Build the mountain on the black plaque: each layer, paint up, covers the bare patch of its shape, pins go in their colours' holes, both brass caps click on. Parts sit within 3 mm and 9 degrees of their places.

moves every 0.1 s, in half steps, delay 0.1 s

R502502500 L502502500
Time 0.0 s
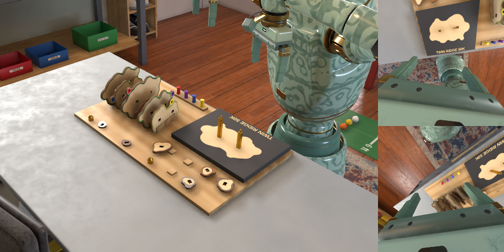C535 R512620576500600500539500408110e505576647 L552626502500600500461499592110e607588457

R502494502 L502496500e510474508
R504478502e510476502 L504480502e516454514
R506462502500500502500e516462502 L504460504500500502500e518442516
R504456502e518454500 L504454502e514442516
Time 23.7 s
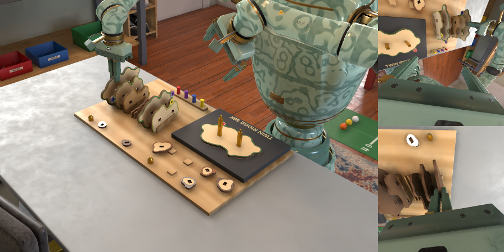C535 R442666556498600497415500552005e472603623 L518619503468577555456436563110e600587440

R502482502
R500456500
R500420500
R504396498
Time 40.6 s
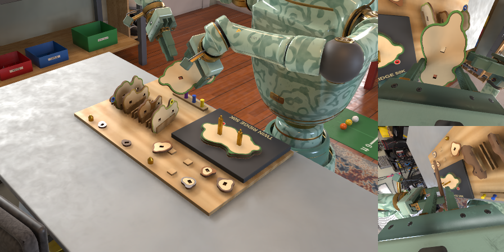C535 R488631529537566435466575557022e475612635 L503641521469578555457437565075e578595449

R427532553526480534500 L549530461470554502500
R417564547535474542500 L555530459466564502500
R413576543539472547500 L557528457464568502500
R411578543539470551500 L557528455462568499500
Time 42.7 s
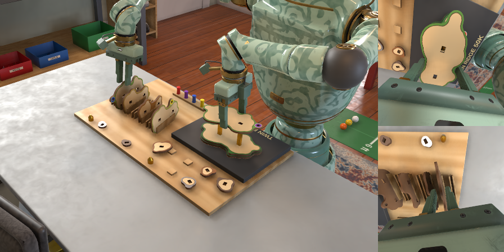C535 R450667551493599489415500552022e472607626 L533663496508600499566496575075e580598448

R502522502 L502508500
L502504500
L504504500
R502500500500500500478 L504504500
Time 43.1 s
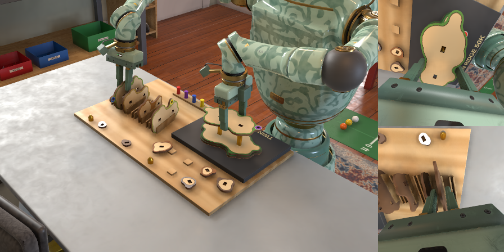C535 R450670551493599489415500552022e472609626 L533665496508600499566496575075e580599447

L504502498
L504502500
L502504500
L500504500
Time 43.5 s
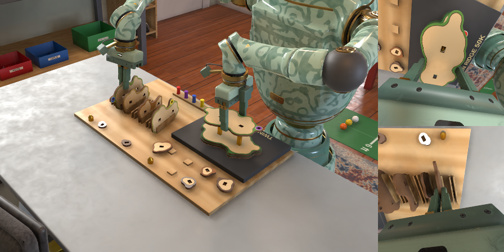C535 R450670551494599489415500552005e472609626 L533665496507600499566496575075e581600447

R500502500 L498504500
hold
hold
hold
R500488500 L502508500504502504500
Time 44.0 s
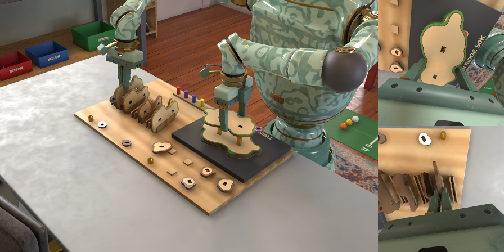C535 R450670551494599489415500552005e472609626 L533665496508600499566496575075e580600447

R500472500 L500514500508502506500
R502450500 L502516500
R502434500 L502512500502500502500
R500424500 L500508500
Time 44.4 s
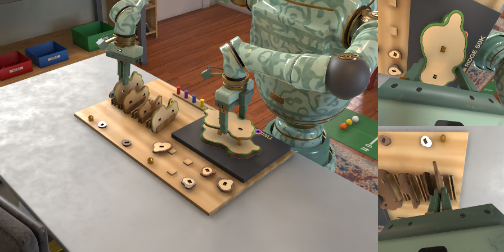C535 R450665551493599489415500552005e472607627 L533667495505600502567495575075e582603446

R500426500 L500506500500498502500
R500442500 L502504502
R500464500 L502504502500496500500
R500484500 L500506500
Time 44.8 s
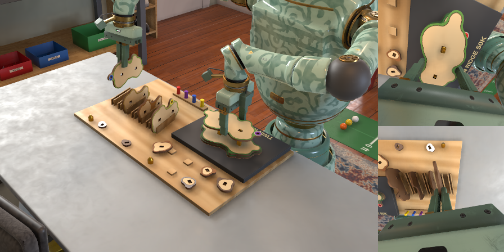C535 R449649551493599489415500552005e473600627 L533668496504600503566495575075e583604446

R502496502 L500506500500502500500
hold
hold
hold
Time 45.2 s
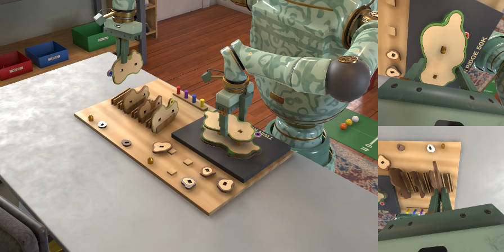C535 R449647551494599489415500552005e473599627 L533669496504600503566495575075e583604446

hold
R506500498500502498500 L500510500496500504500
R510498494498502496500 L500520500492500508500
R518498488494504492500 L502528500
R528496484490506490500 L502532500
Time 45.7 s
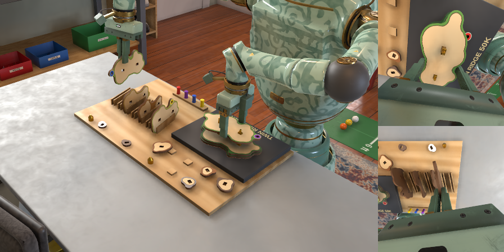C535 R451647550495599488415502553005e473599626 L533672495501600499566500575075e582605446

R538494479486510484500 L500534500
R544492475484512480500 L500532500500500500513
R548490471484512478500 L502522500
R552490471482514478500 L502506500
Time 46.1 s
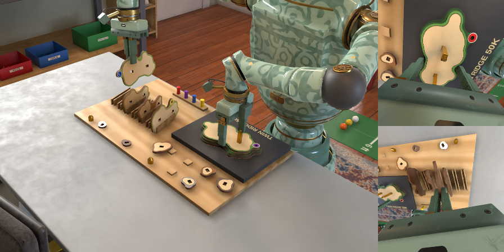C535 R459645546506597478421518558005e473601627 L533678495501600499566500575088e582609446

R552490469482514478500 L502484502
R552490471482514478500 L500462502
R552488469480514476500 L498436502502498500500
R552488469480514476500 L496416504504492500500
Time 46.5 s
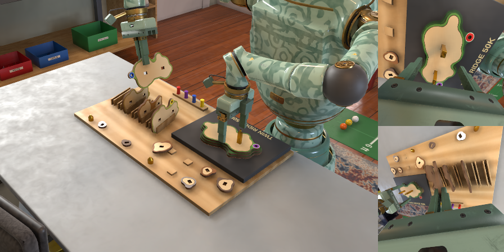C535 R470643539518592465431537562005e473605628 L533673495501600499566500575088e582607446

R550488469482512478500 L488412514512478498500
R550488471482512478500 L476424524522462496522
R550488469480514476500e502510506 L464436532532446496500
R548486469480514476500 L458442535536438494500
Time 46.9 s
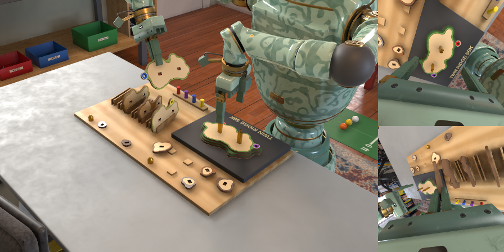C535 R480640532529582451445556562005e473609629 L529655499501599511550490586110e583596446

R548486471482512478500 L455442537540434495500
R546488473484512480500 L453440539540434497500
R540490477486510482500 L453440537540434497500
R530492482488508486500 L452440535540434497500
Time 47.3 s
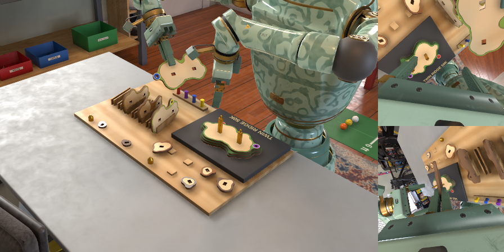C535 R490637526536571439461571559005e474613630 L519642507492593537505463593110e583593446

R520496488492506490500 L452442533538434497500
R514498492494504494500 L454444531536436496500
L464456526530450496500e506478502
L476470518522468498500e506480502
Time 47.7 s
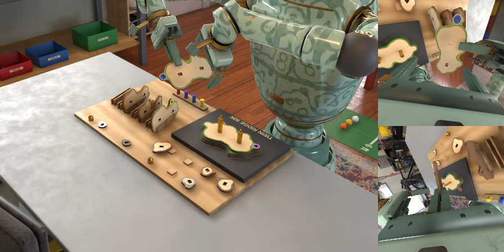C535 R494636523538565434468576556005e474615631 L509629514472580553461440569110e585589446

L488486508510484500500
hold
hold
hold
L502502502
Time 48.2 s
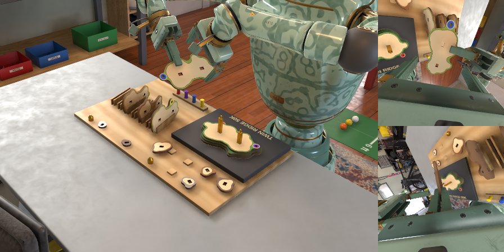C535 R494636523538565434468576556005e474615631 L507627515468577555456436563110e585588446

hold
L498510506500500500477
L490524516500502502500
L482540526
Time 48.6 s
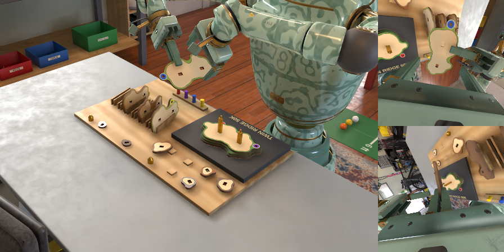C535 R494636523538565434468576556005e474615631 L506628516468577555456437564087e585588446

L478550536500502502500
L480548534500502502500
L488534524
L496518512
